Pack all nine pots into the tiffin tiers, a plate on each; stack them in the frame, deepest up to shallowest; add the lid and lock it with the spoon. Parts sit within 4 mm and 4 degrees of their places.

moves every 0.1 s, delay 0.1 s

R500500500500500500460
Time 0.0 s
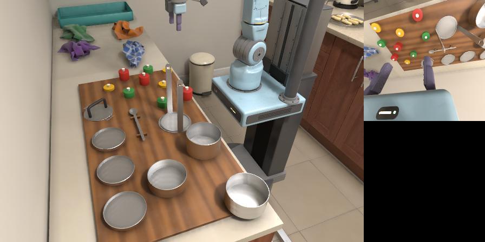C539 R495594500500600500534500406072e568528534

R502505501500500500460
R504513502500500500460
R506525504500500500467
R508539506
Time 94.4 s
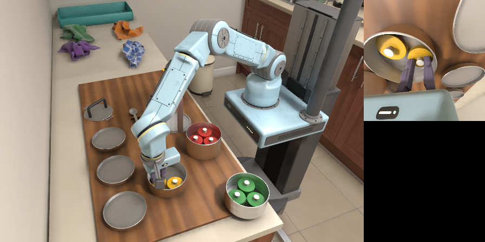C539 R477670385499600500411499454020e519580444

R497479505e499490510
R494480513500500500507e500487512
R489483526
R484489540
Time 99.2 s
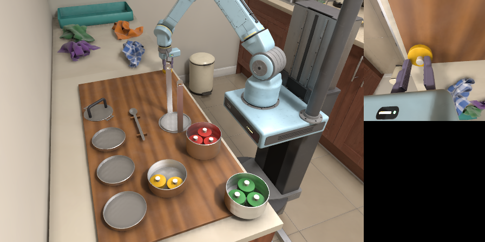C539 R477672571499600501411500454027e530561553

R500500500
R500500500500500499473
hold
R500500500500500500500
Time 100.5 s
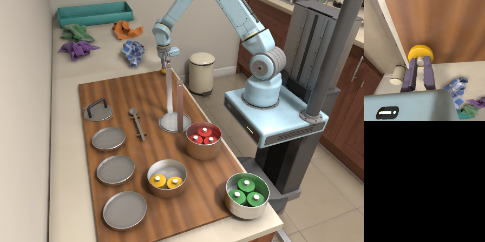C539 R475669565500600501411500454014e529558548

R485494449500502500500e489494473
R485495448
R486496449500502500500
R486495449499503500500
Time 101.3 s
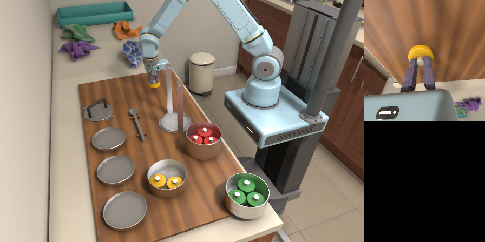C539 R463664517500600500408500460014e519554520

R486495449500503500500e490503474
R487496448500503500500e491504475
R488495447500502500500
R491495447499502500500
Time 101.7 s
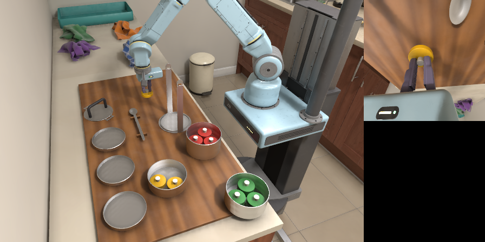C539 R458662498500600501407500464014e516555511

R495495446499503500500
R498496447
R501496447500502500500
R505495447500503500500
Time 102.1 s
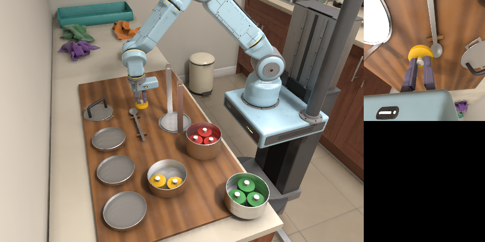C539 R455660474500600500406500467014e514557498

R510495448500503501500e504501473
R514495448500502501500e505500474
R517495449500502500500
R519495450500502500500
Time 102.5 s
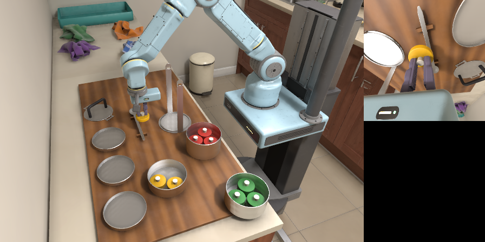C539 R460658451499600500404499471014e516558485

R520496451500503500500
R520495451
R521495451500502500500
R523496452499503500500
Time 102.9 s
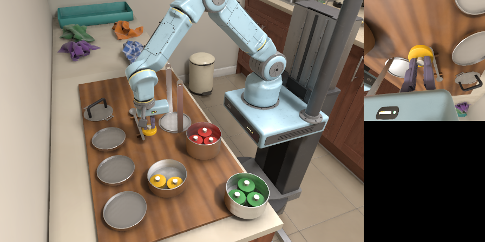C539 R469656429499600500403500474014e520558472

R524496452e509505475
R524497452500502500500e508507475
R522500455
R520504460
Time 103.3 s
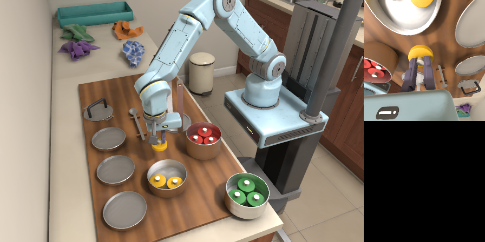C539 R479655409499600500402499478014e525560461

R514508473
R508510485
R503507495
hold
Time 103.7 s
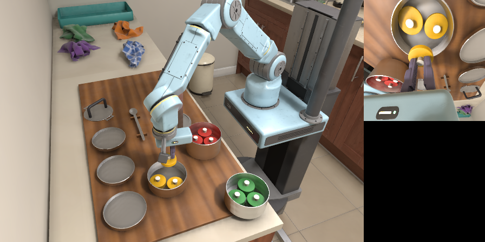C539 R486658396499600500402499478014e527563453

hold
hold
R499505500
R499511500
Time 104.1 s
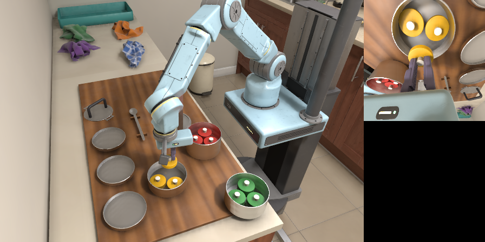C539 R486658396499600500402499478014e527564453

R500516500
R501516500
R500517500
R500517500
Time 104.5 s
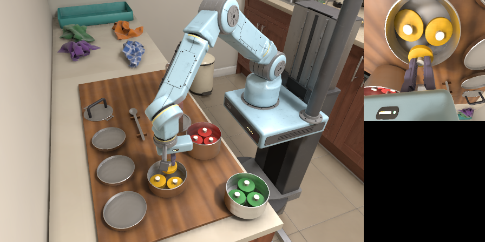C539 R486665396499600500402499478014e525566451

R500513500
R500509500
hold
hold
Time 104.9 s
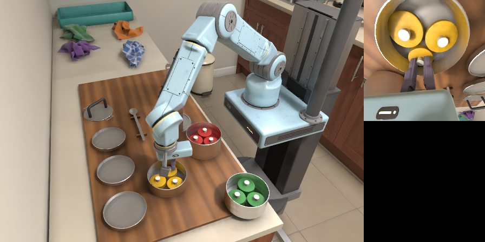C539 R486670396499600500402499478014e524569449

R500500500
hold
R500500500500501500510
R500500500500501500506
hold
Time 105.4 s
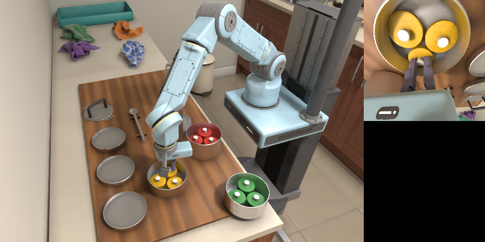C539 R486670396499600500402499479014e524569449

hold
hold
hold
hold
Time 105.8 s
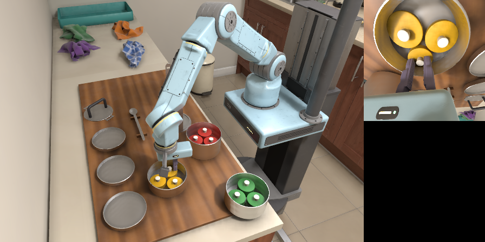C539 R486670396499600500402499479020e524569449

hold
R499492500
R499484500
R502476502500499500500
R507473506500499500495e508482513
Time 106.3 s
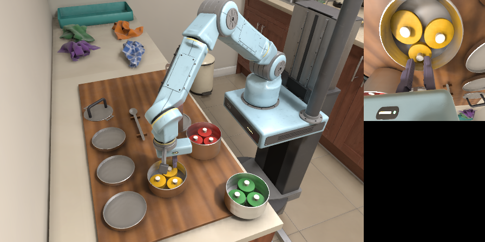C539 R486666396499600500402499479020e525568450

R517473514500498500500
R527477522500497500500
R536484528500497500500
R539491531500496499500
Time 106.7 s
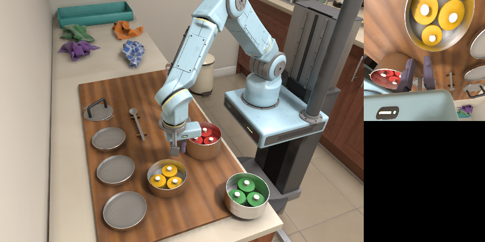C539 R494655403499600499403499475020e530557457

R540496531501496499500
R540498531501496500500
R540499531500496500500
R540499532500496499500e521481521
